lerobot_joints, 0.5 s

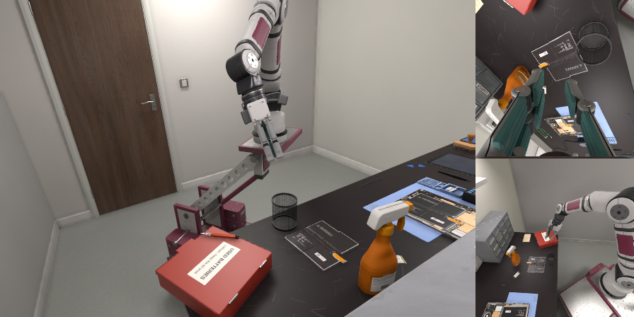R joints 56 25 -24 102 38 53 51, 424 -496 1141, 36 -7 -93, -43 87 -23, 26. Torso joints 494. Camera 681 -1132 1413, -47 80 -38, 88 48 -8
{"j1.pos": 56.1, "j2.pos": 24.5, "j3.pos": -24.4, "j4.pos": 102.2, "j5.pos": 38.2, "j6.pos": 52.6, "j7.pos": 51.1, "grip.pos": 21, "t1.pos": 493.7}

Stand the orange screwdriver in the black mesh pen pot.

{"j1.pos": 56.0, "j2.pos": 37.9, "j3.pos": -29.5, "j4.pos": 94.0, "j5.pos": 34.7, "j6.pos": 45.2, "j7.pos": 57.4, "grip.pos": 21, "t1.pos": 493.7}
